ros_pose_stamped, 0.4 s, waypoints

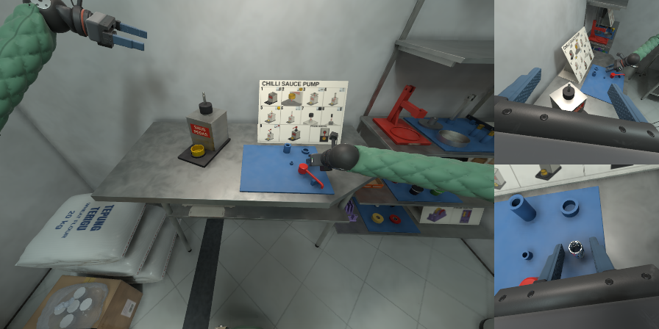R 738 -266 32, 71 10 -69, 13 -99 0, 42. L 812 361 454, 33 -89 -32, -94 -31 -13, 110. Base. Camera 145 4 541, 74 3 -67, 4 -100 0
right_pose: {position: {x: 0.7377, y: -0.2662, z: 0.0323}, orientation: {x: -0.918, y: -0.062, z: -0.390, w: 0.026}}
right_gripper: {position: 0.0419}
left_pose: {position: {x: 0.8116, y: 0.3606, z: 0.4540}, orientation: {x: 0.636, y: -0.508, z: 0.500, w: 0.297}}
left_gripper: {position: 0.1100}
base: {forward: 0.0000, left: 0.0000, turn_left: 0.000}

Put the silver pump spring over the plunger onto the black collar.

right_pose: {position: {x: 0.7380, y: -0.2666, z: 0.0321}, orientation: {x: -0.917, y: -0.062, z: -0.394, w: 0.025}}
right_gripper: {position: 0.0019}
left_pose: {position: {x: 0.8117, y: 0.3606, z: 0.4539}, orientation: {x: 0.636, y: -0.508, z: 0.500, w: 0.297}}
